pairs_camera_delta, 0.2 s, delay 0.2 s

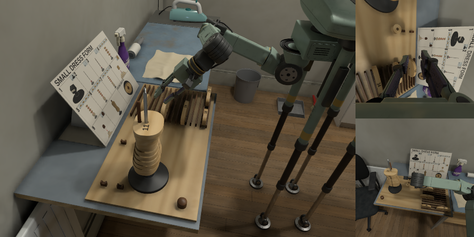R -49 -80 933, -68 53 50, -72 -60 -35, 30. Base. Camera 756, 4 -76 -65

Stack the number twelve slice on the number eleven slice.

position x=-37 y=-23 z=+60 rotation rx=-2.4 ry=+12.3 rz=-13.0
